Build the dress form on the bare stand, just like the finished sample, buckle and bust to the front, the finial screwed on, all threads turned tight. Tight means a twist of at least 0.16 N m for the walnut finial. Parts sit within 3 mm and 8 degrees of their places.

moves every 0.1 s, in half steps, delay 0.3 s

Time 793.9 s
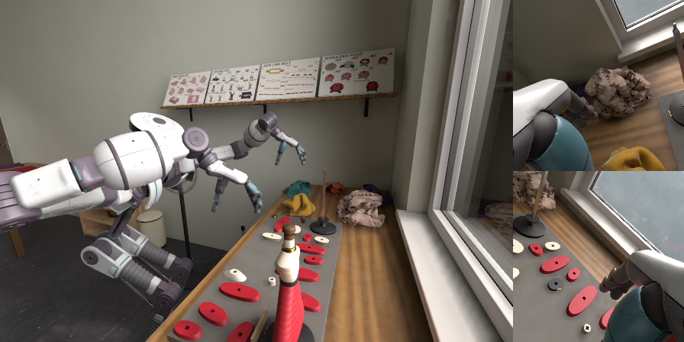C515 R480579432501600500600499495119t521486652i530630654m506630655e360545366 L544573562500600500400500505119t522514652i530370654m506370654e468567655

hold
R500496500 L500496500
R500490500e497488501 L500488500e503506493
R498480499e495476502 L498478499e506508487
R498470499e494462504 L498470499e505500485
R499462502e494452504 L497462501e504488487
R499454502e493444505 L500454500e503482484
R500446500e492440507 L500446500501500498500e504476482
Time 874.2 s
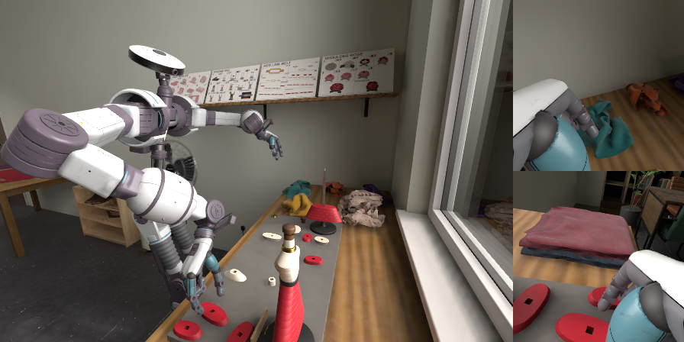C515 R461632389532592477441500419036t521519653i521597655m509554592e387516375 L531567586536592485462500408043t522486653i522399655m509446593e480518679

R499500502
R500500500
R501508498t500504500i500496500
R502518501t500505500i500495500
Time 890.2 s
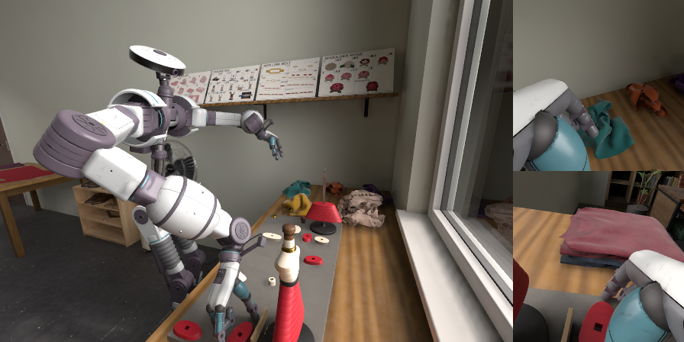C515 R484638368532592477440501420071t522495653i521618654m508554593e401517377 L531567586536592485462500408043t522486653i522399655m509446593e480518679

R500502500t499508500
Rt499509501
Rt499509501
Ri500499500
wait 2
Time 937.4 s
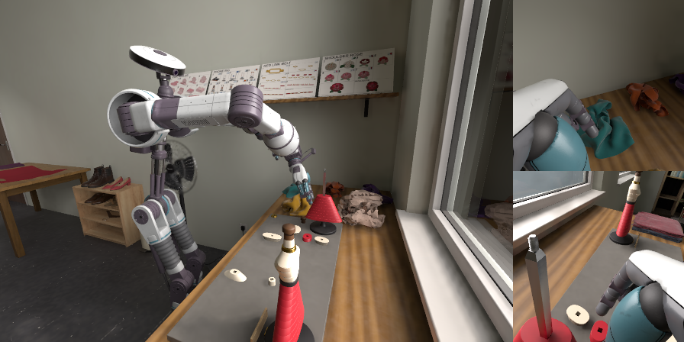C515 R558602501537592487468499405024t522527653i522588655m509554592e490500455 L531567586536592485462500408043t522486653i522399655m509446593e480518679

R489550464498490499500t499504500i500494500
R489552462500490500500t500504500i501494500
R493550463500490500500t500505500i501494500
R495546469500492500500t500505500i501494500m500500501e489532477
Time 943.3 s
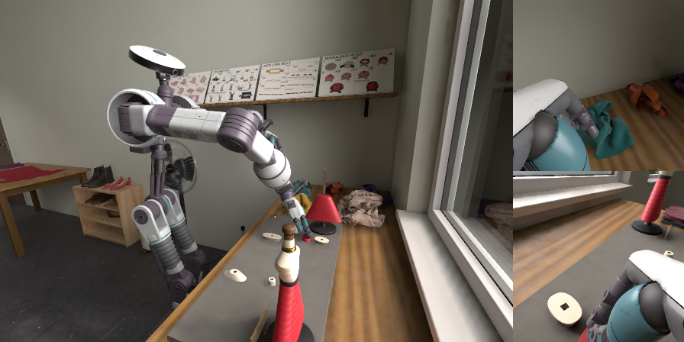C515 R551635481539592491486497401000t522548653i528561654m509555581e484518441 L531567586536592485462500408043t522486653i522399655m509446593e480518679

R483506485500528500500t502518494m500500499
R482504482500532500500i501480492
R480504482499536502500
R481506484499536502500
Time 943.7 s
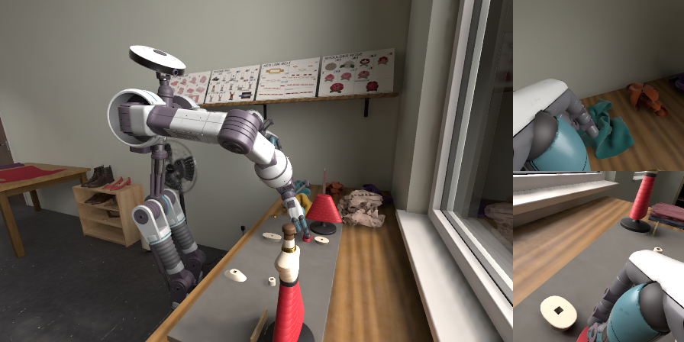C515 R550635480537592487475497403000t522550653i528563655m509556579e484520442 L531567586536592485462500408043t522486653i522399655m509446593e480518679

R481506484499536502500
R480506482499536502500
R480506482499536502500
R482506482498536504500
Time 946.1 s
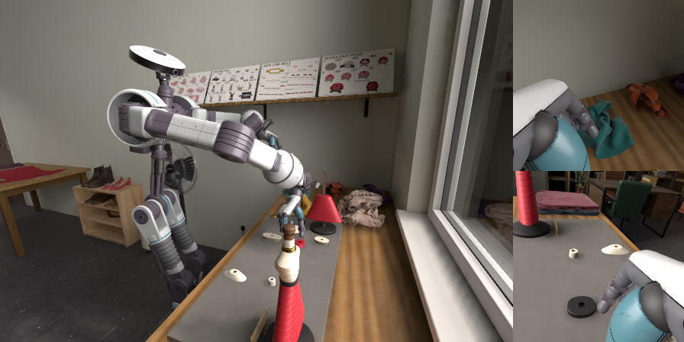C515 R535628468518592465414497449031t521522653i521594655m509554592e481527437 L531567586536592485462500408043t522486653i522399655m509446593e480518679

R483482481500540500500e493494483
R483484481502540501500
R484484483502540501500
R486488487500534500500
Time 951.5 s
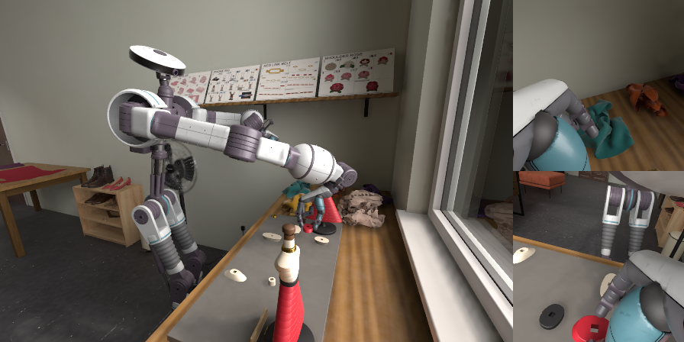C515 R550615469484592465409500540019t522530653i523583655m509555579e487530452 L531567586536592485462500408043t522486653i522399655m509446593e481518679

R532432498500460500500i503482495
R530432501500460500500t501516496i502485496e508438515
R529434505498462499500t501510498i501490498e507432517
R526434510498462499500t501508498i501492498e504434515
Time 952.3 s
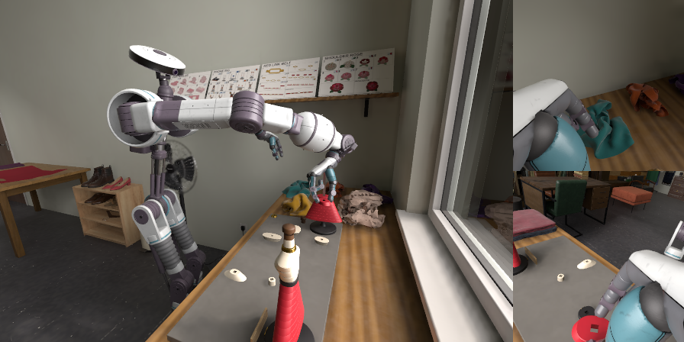C515 R563588468504592462401500489020t522530653i523583655m509556579e492504459 L531567586536592485462500408043t522486653i522399655m509446593e480518679

R514438540500462500500t501511498i501490498
R512440550498462499500t501513498i501488498
R507448559498462499500t501509498i501492498
R504450566500462500500t501510498i501489497
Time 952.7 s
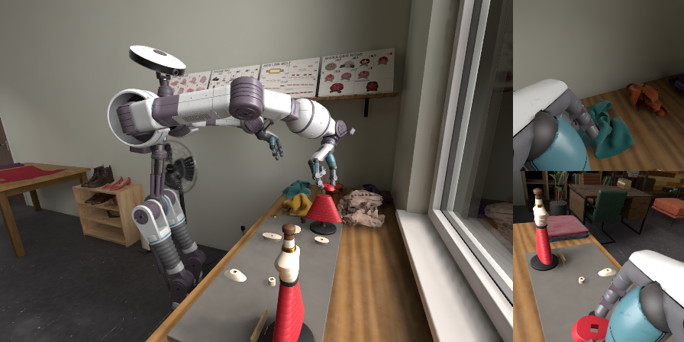C515 R568573474516592465409500459020t523530653i523584655m509556579e491493459 L531567586536592485462500408043t522486653i522399655m509446593e480518679

R504458575500460500500t501512498i502487497
R503466581500462500500t501514497i502486497
R507480583500468500500t501516496i502485496
R511492574502474501500t501518496i502483496
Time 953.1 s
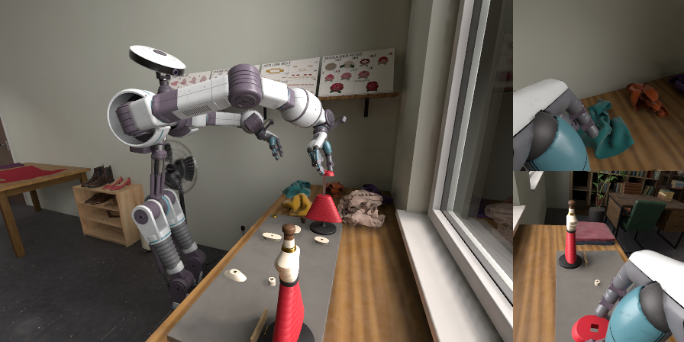C515 R570563487525592470423500436020t523530653i523583655m509556579e490483462 L531567586536592485462500408043t522486653i522399655m509446593e480518679

R517500552502482501500t501512498i502488497
R518502526500488500500t501508498i501492498
R514504509
hold
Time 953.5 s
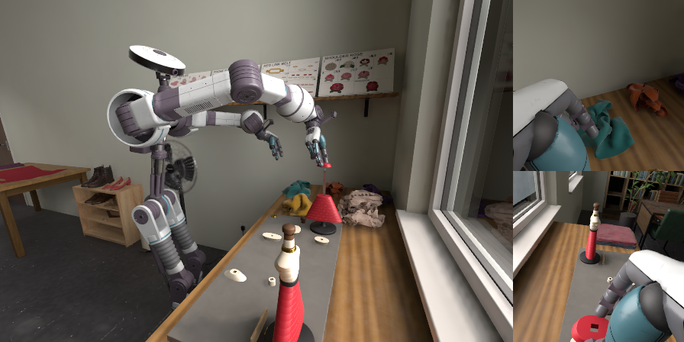C515 R572559503531592476439500420019t523530653i523583655m509556579e491478469 L531567586536592485462500408043t522486653i522399655m509446593e480518679

Rt500509499
hold
R499500502501498498500
R497506501500494500500
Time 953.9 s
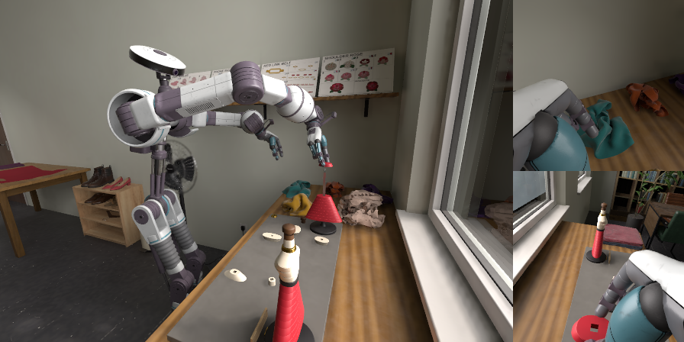C515 R574559505531592477442499418020t523530653i523584655m509556579e492479472 L531567586536592485462500408043t522486653i522399655m509446593e481518679

R496510500500492500500
R496514498500494500500
R498516499
R500520500e502504505
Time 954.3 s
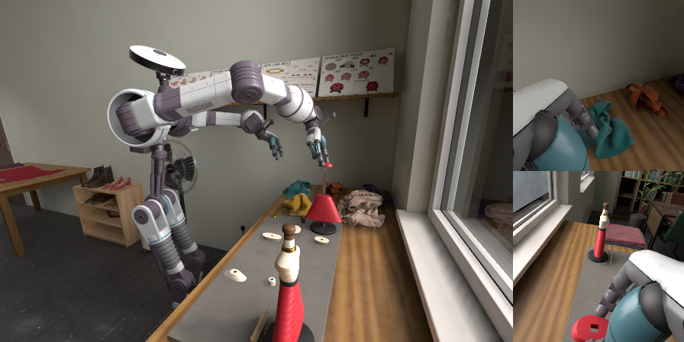C515 R574560505532592478444500417020t523530654i523584655m509556579e492478472 L531567586536592485462500408043t522486653i522399655m509446593e480518679

R499522502
R499522502
R500526500
R501534498
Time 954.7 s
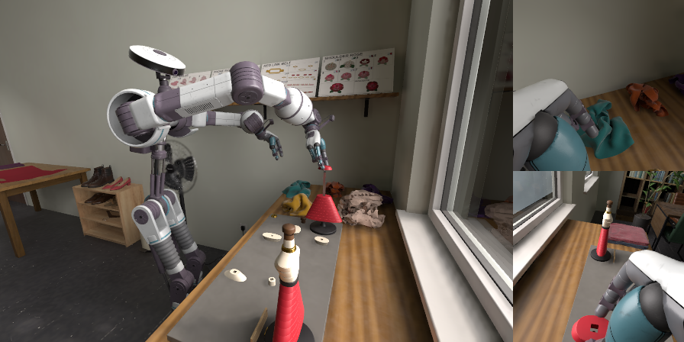C515 R573563505533592479446500416020t523530654i523584655m509556579e492479471 L531567586536592485462500408043t522486653i522399655m509446593e480518679

R500540500
R500554500
R500566500
R500576500
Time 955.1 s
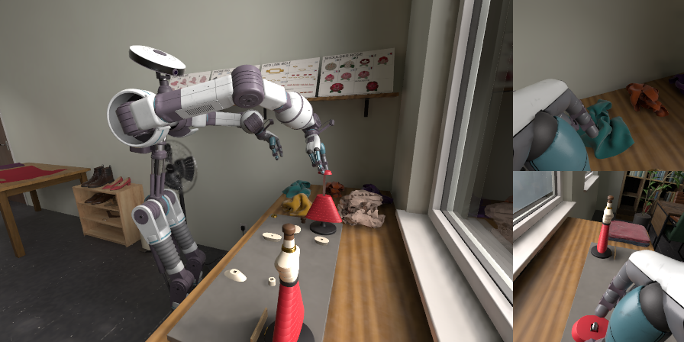C515 R574569505533592479446500416020t523530654i523584655m509556579e492482472 L531567586536592485462500408043t522486653i522399655m509446593e480518679

R499580502
R499572502
R498560499
R500542500t501510498i501490498
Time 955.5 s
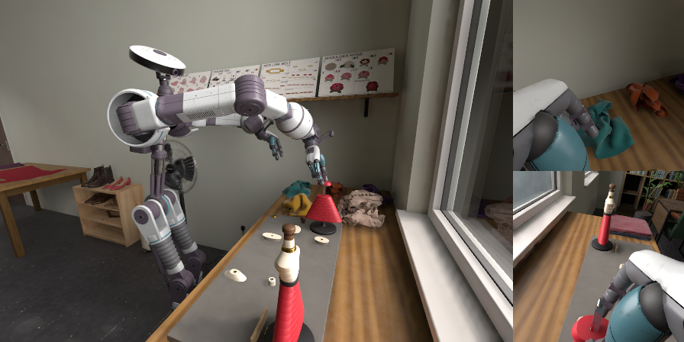C515 R574581505533592478446500416020t523530654i523584655m509556579e494490473 L531567586536592485462500408043t522486653i522399655m509446593e480518679

R497530501t501509498i501491498
R499516502
hold
Rt500510498i501489498
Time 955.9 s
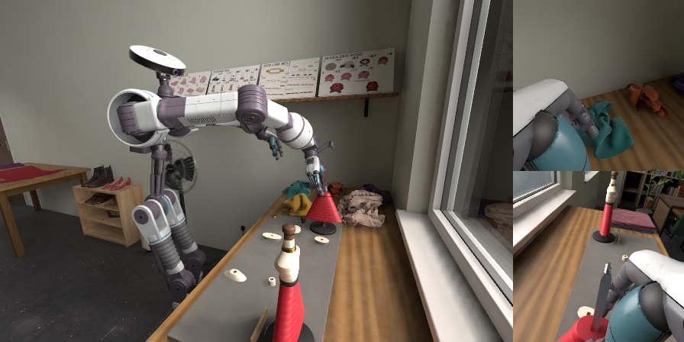C515 R574595505533592478446500416020t523530654i523584655m509556579e495498475 L531567586536592485462500408043t522486653i522399655m509446593e480518679

Rt500512497i502488497
Rt500513497i502487497
Rt499507499i500496500
Rt498492502i499510502m500499504
Rt498474503i499531502m500498509
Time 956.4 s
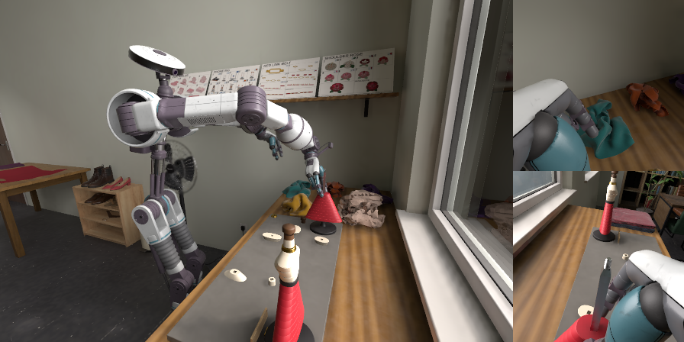C515 R573595505533592478446500416019t524530653i523584655m509556579e495499475 L531567586536592485462500408043t522486653i522399655m509446593e480518679

Rt498461499i499536499m499500509
Rt500470498i500528497m499500508
R498498499t500481496i501516496m500500506
R498500499t500491498i500510497
hold
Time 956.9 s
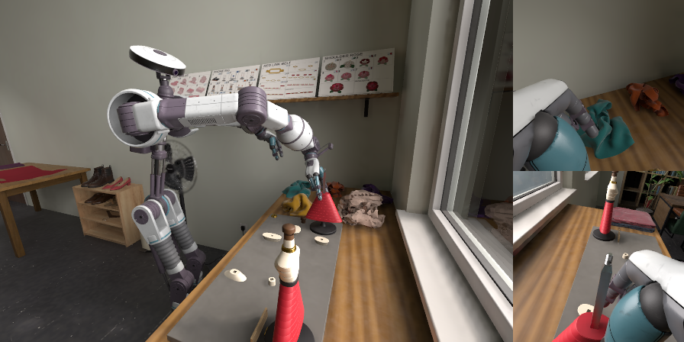C515 R574596505533592479446500416057t522506656i521613657m509554587e495499475 L531567586536592485462500408043t522486653i522399655m509446593e480518679

hold
Rt500502501i500498501
R500498500t500506501i500495501
Rt500509501i500492501
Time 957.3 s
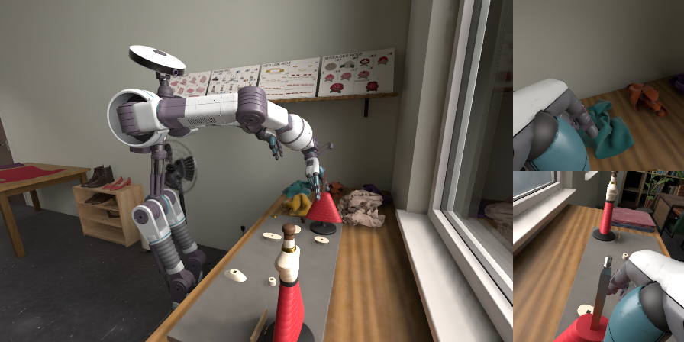C515 R573596505533592479446500416084t522487652i522629653m509554592e495499475 L531567586536592485462500408043t522486653i522399655m509446593e480518679

R500496500t500511501i500491501
R495492502t500511500i500491500
R491484505t500507500i500490500
R486480507i500490500
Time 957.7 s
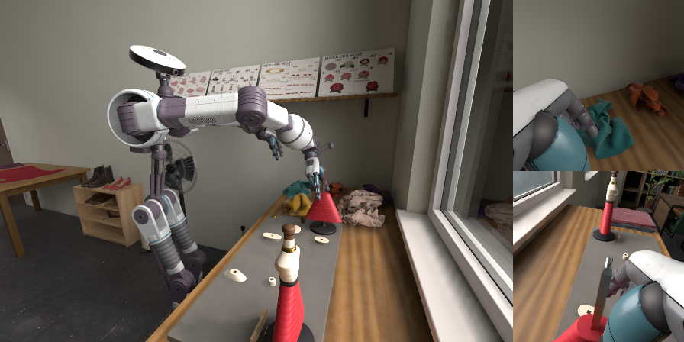C515 R574595505533592479446500416077t522491653i522623654m509554593e495499475 L531567586536592485462500408043t522486653i522399655m509446593e480518679

R482484505t500501498i500490498
R474492499t499505500i500489492
R466502493499500502500t499509500i501490487
R456514481t500509498i501496492
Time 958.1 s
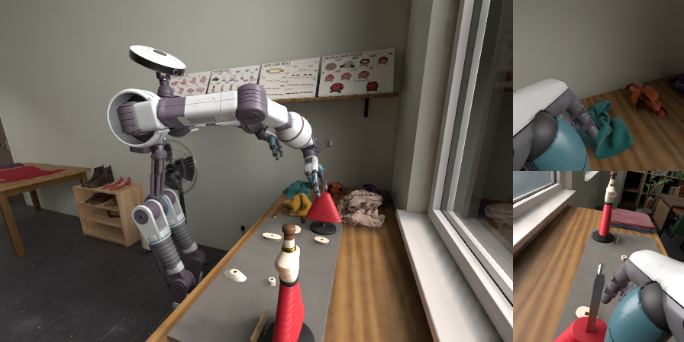C515 R572593506533592479446500416059t522503654i522610655m509554593e495496474 L531567586536592485462500408043t522486653i522399655m509446593e480518679

R447524472t501510491i502497492
R441532461t502511484i501497494e487494452
R438536453t502509491i500499500
R440540445t499504501i501494497m500500498
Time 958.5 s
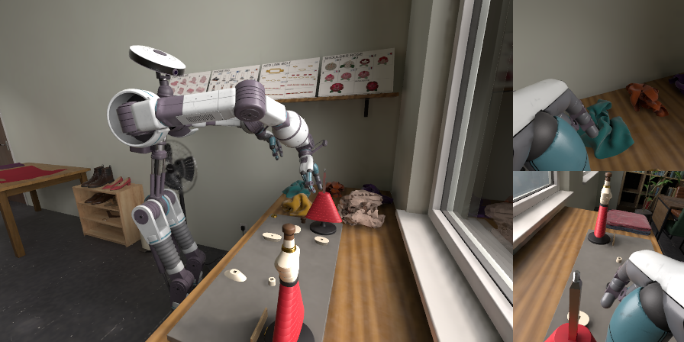C515 R565593505533592478446499416044t521511653i523596643m509554593e494494469 L531567586536592485462500408043t522486653i522399655m509446593e480518679

R444546440t500499499i501499498m500500501
R452548433t500500497i500500501m500500501
R459550427t501506495i500498501m500500498
R466552426499502502500t501501496i500501499m499500500
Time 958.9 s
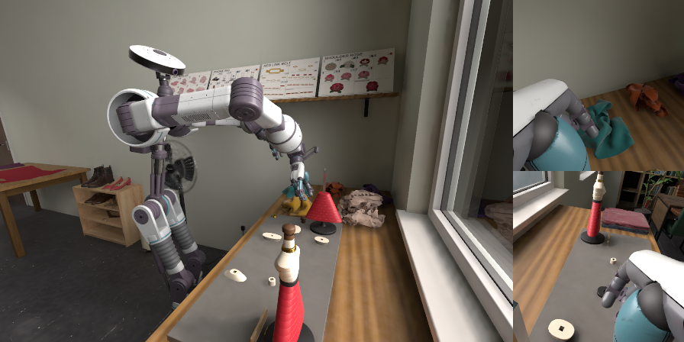C515 R553600496533592478446499416031t523522642i524593639m509555592e491494458 L531567586536592485462500408043t522486653i522399655m509446593e480518679

R471552426t500500499i500500499m499500500
R472554429t500503499i500496498m500500498
R472556429t500499497i500501499m501500501e473546441
R468560432499502502500t500498497e472554442
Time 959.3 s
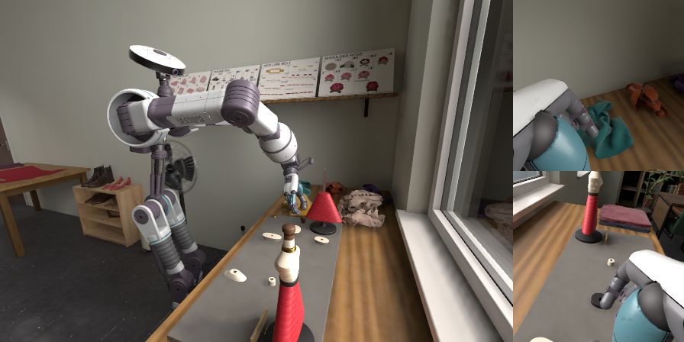C515 R544610481532592478446499416027t524525638i524591638m508554591e487497447 L531567586536592485462500408043t522486653i522399655m509446593e480518679

R467560434m500500502e473548450
R468556441t500499500e469550450
R468554447i500501500e468554451
R471550455498502499500
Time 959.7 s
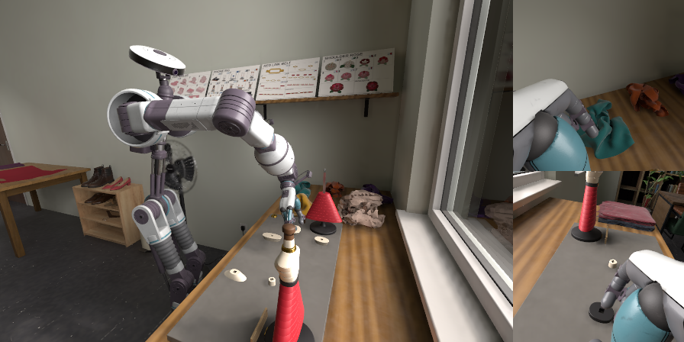C515 R538622467531592477445498417029t524524635i524592637m509554592e482506435 L531567586536592485462500408043t522486653i522399655m509446593e480518679

R478540463
R487528472e484520482
R492518479e483520481
R497508488
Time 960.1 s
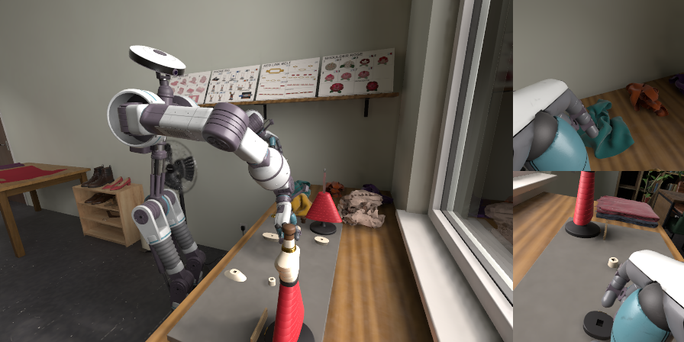C515 R532633456531592477444498417030t524523635i524593637m508554593e476515426 L531567586536592485462500408043t522486653i522399655m509446593e480518679

R498504495
hold
hold
R501516503
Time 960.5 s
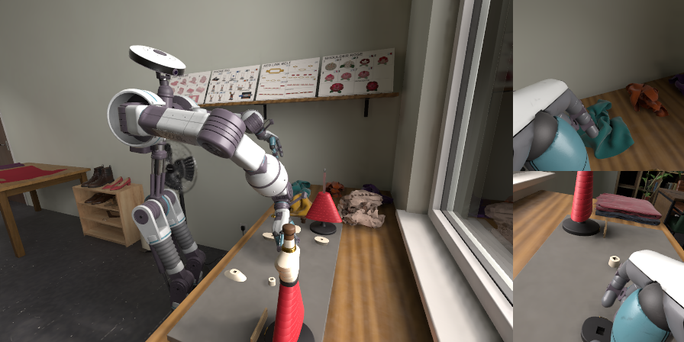C515 R530637451531592476444498417030t524523635i524594637m508554593e473518423 L531567586536592485462500408043t522486653i522399655m509446593e480518679

R501530503
R499532502
R500520500
hold
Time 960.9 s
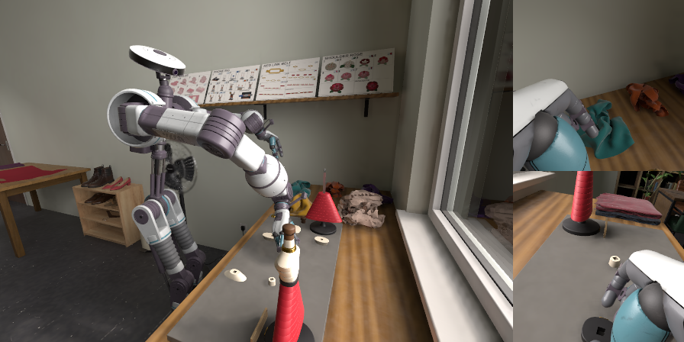C515 R530638451531592476444498417030t524523635i524594637m508554593e473519424 L531567586536592485462500408043t522486653i522399655m509446593e480518679

hold
R499506497t500499501
R501506498
Rt499501499i500498498
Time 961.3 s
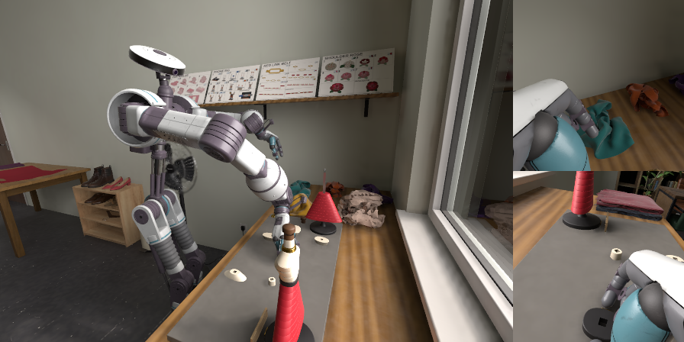C515 R530642451532592476444498417030t524524634i524594637m508554593e474522425 L531567586536592485462500408043t522486653i522399655m509446593e480518679

R501508498t500504499i501495498
R501510498i501495499
R499508497t500504500i501495500
R497508496499500502500t499505500i500495500
R498506495i500495500
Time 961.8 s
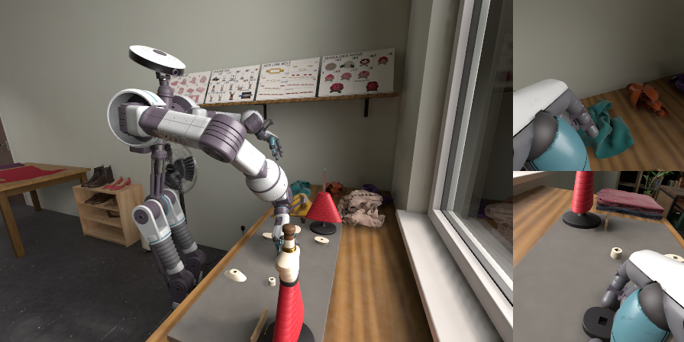C515 R530642452532592477444498417027t525525633i525590635m508554593e474522425 L531567586536592485462500408043t522486653i522399655m509446593e480518679

R498504495t499501500i499500500
Rt499503499i500498499m500500498
Rt500507499i501495498m500499496
Rt499508498i501492497
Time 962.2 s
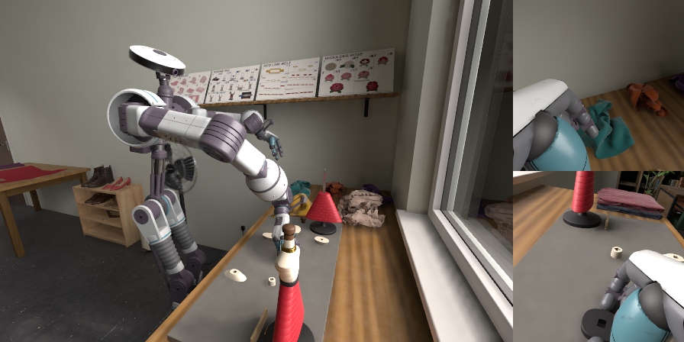C515 R530643452532592477444498417024t525526633i525586635m508554593e474522425 L531567586536592485462500408043t522486653i522399655m509446593e480518679

Rm500500496
R499504497t499508498i501491497m500500496
Rt500508498m500500496
R499502497m500500496
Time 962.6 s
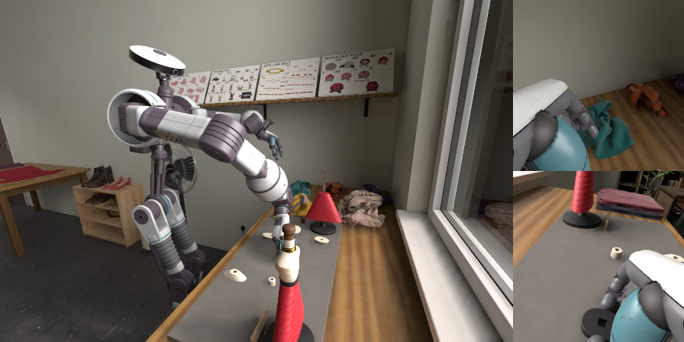C515 R530643452531592477444498417021t525528633i525586635m508554589e474522425 L531567586536592485462500408043t522486653i522399655m509446593e480518679

R499494497m500500496
R498482499
R495476506500502500500t499506498i501492498m500500497
R489476515500508500500t499503499i501495499m500501497
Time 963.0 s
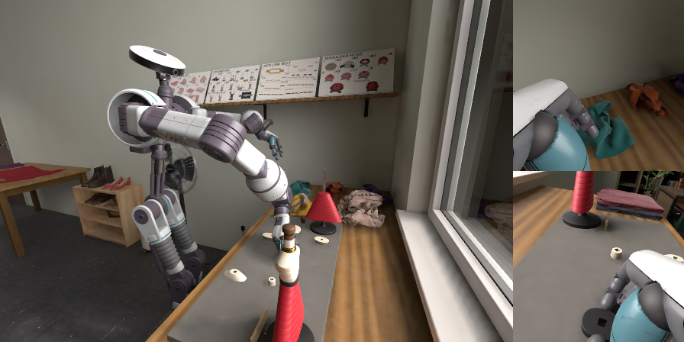C515 R530642451531592477444498417021t525529633i525586635m509554584e474522425 L531567586536592485462500408043t522486653i522399655m509446593e480518679

R475478530499516502500
R468474544500524500500t500502499m500501499
R459470558500530500500t500503499
R455468563499536502500i501494498
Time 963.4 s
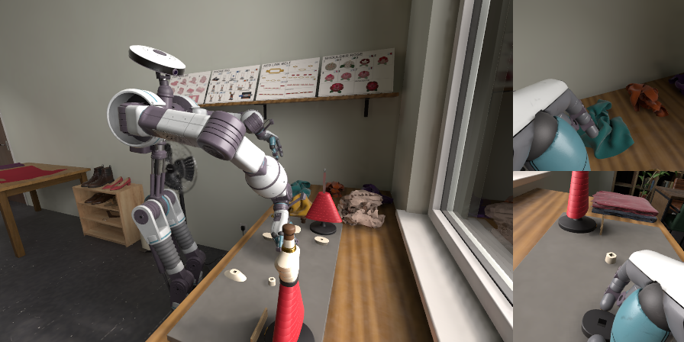C515 R528638453530592475441498419021t524529633i525586635m509555580e473520424 L531567586536592485462500408043t522486653i522399655m509446593e480518679

R456464563499540502500t500504498
R462462562499542502500t500505498i501493497
R467460560499540502500t500506498i501492497m500501499
R471460557499540502500t500507498i501491497e519484525
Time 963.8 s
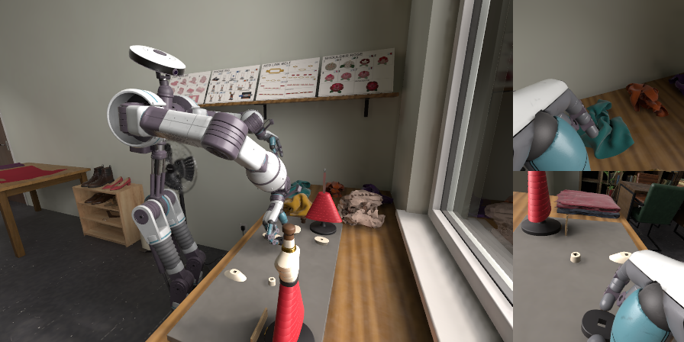C515 R519632464525592469425498434021t525529634i526586636m509555579e475521426 L531567586536592485462500408043t522486653i522399655m509446593e480518679

R475458552500542500500e522466528
R480456550500542500500e516470521
R486454549501542503500
R489454546501542503500
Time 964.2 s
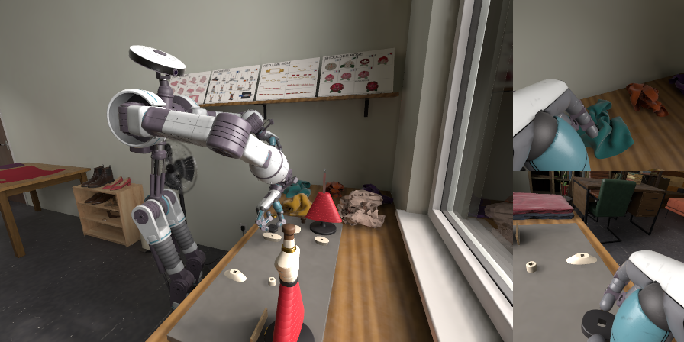C515 R512623476515592463410498457022t525529634i525586636m509556578e478521430 L531567586536592485462500408043t522486653i522399655m509446593e480518679

R496450540502540501500e511468514
R502450538502540501500e513454515
R509448537502542501500
R512450535501542503500
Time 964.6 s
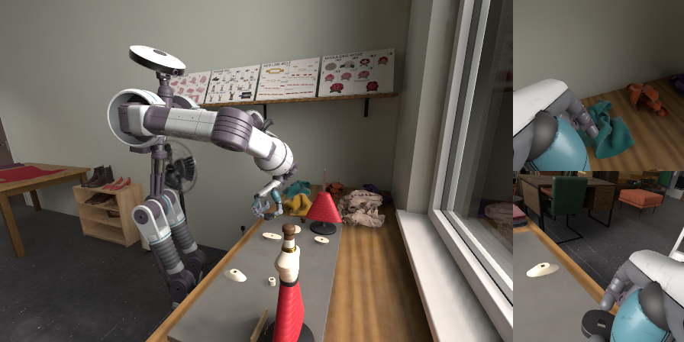C515 R509614486504592460401498485022t525529634i525586636m509556578e480517434 L531567586536592485462500408043t522486653i522399655m509446593e480518679

R519446529500542500500
R524448525500540500500
R527450522502540501500
R533452520502540501500
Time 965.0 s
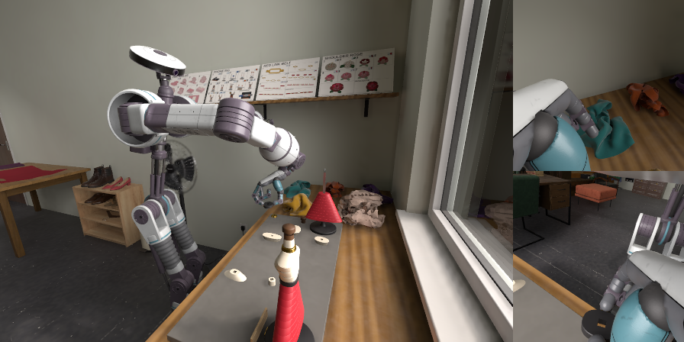C515 R510605492494592461400498510022t525529634i525586636m509556578e482510436 L531567586536592485462500408043t522486653i522399655m509446593e481518679

R537454515500542500500
R540456514500540500500
R541456511500540500500
R544456510500540500500
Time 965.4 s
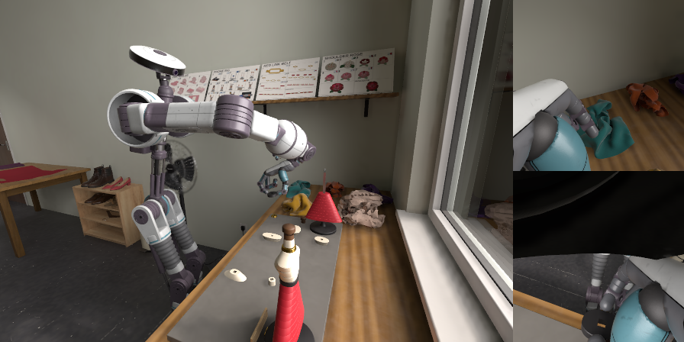C515 R515594497483592464407498537022t525529634i525586636m509556578e482507435 L531567586536592485462500408043t522486653i522399655m509446593e481518679

R546460506500540500500
R548464505501540498500
R551464504501540498500
R552466503500540500500
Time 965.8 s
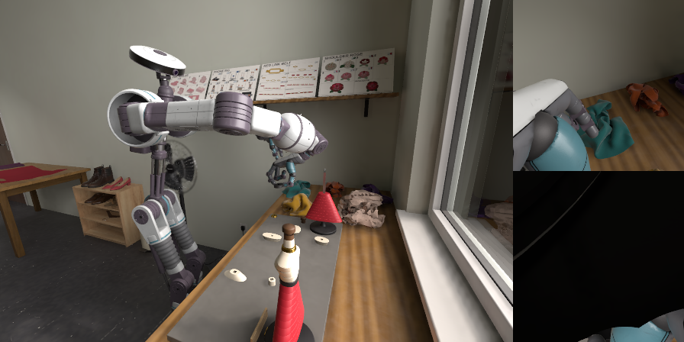C515 R524584500472592471424497565022t525529634i525586636m509556578e481505435 L531567586536592485462500408043t522486653i522399655m509446593e481518679

R554466503500540500500e501486503
R556468504499540497500
R558470503499540497500
R559472502501538498500e499504502
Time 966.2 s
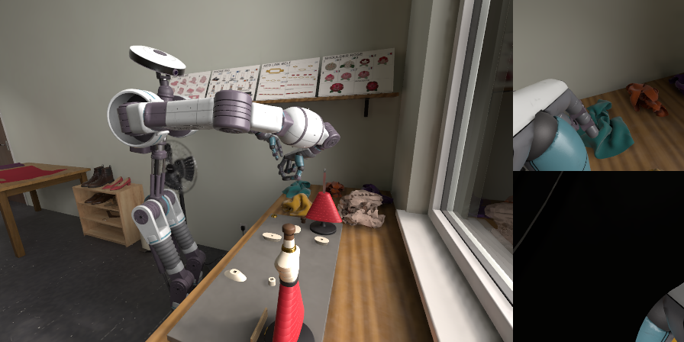C515 R534576501465592480445497584022t525529634i525586636m509556578e481504434 L531567586536592485462500408043t522486653i522399655m509446593e481518679

R561474502501538498500e501508503
R565474502501540498500
R567478503500540500500
R569480504498540499500
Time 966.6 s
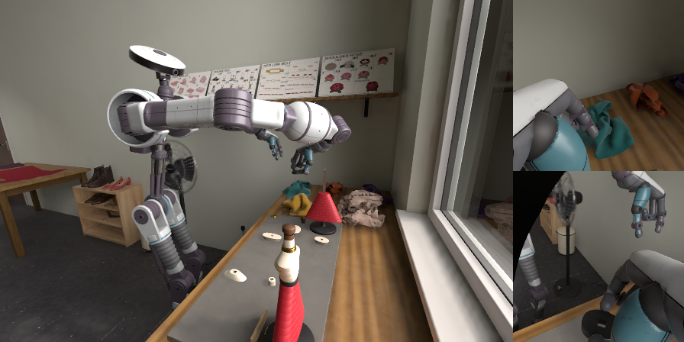C515 R546570502461592490470498595022t525529634i525586636m509556578e482502435 L531567586536592485462500408043t522486653i522399655m509446593e480518679

R573480506499540497500
R574482507499540497500
R580488509499540497500
R583494513499538497500
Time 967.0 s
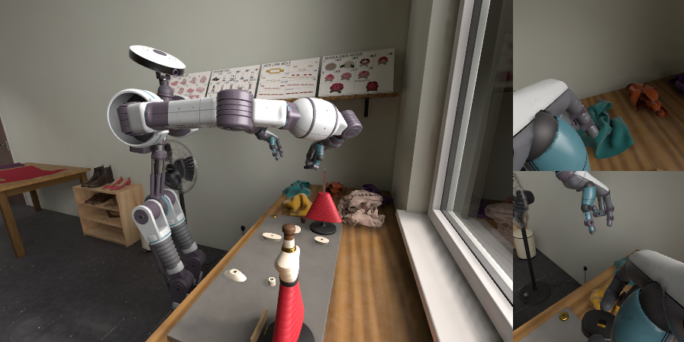C515 R559565503460591501499498600022t525529634i525586636m509556578e483502438 L531567586536592485462500408043t522486653i522399655m509446593e480518679

R579502516499534497500
R569510517499530497500
R551514518499522497500t501507497
R532514513499514497500
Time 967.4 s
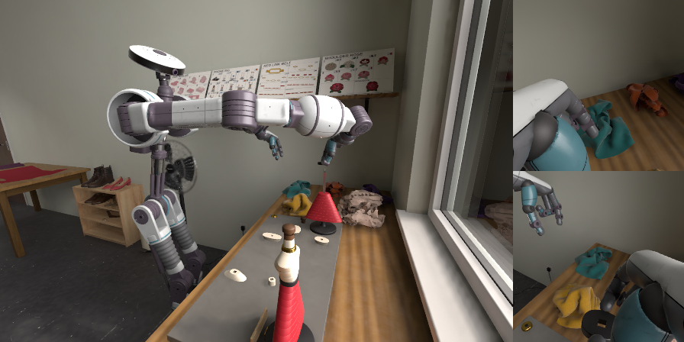C515 R576562506462592512526498597022t525529634i525586636m509556578e486503444 L531567586536592485462500408043t522486653i522399655m509446593e480518679

R514510507
Rt500505498i501494497
Rt500502499i501496499
Rm500500501
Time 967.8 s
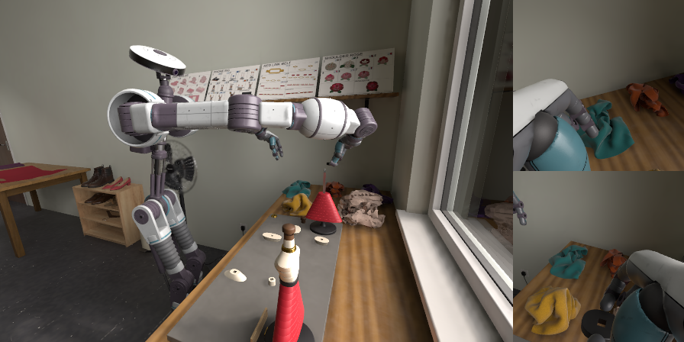C515 R585564509464592517539498592022t525529633i525586636m509556578e490505452 L532567586536592485462500408043t522486653i522399655m509446593e480518679

hold
R491500496503500499500i500496498
R478500490507502499500
R465500481511502496500i500495498
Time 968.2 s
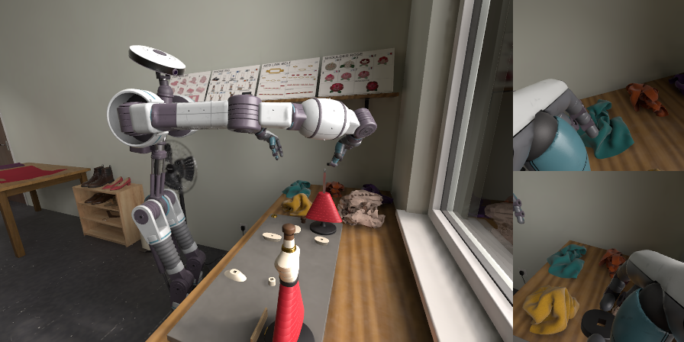C515 R585565509465592517539498592022t526529633i526586636m508556579e490505452 L531567586536592485462500408043t522486653i522399655m509446593e480518679

R458500478513502495500
R459500478513500495500t500504498i501494498
R469500485510500498500
R483506494m500500499
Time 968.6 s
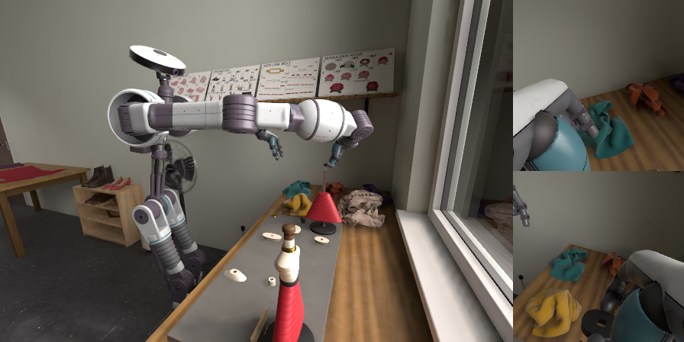C515 R582565508466592520540494592022t526529633i525586636m508556579e486505444 L532567586536592485462500408043t522486653i522399655m509446593e480518679

R496514500t499502499i500495498
R502520501502500501500m500499500
R500522500
R501522498
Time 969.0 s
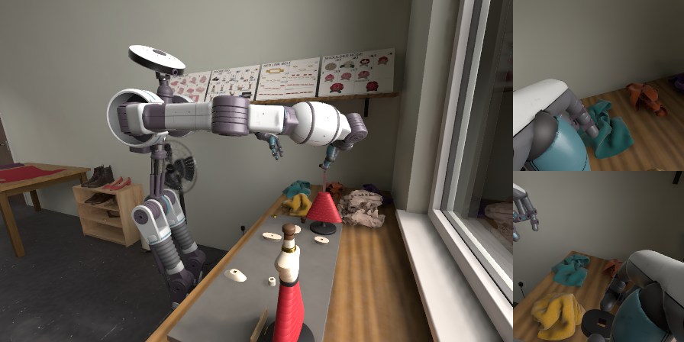C515 R575565505468591526540488591022t526529633i525586636m508556579e480506433 L531567586536592485462500408043t522486653i522399655m509446593e480518679

R499526497
R500532500
R499538502
R500548500
